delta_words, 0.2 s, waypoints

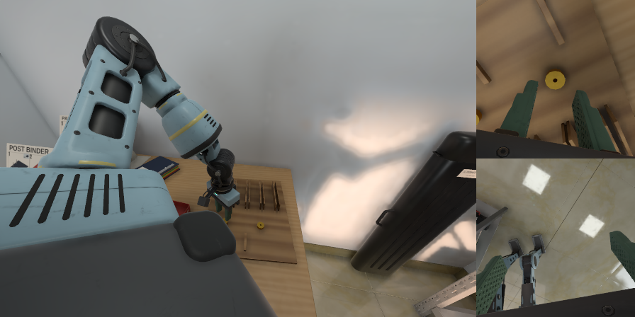R 505 227 -197, 0 100 0, 56 0 -83, 110. L -52 464 368, -2 100 0, -70 -2 72, 38. Base. Head 56 33. Camera 535, 0 54 84, 100 0 0

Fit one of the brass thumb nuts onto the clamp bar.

R right 0 L left 1 away 1 tipnear 1 B500500500
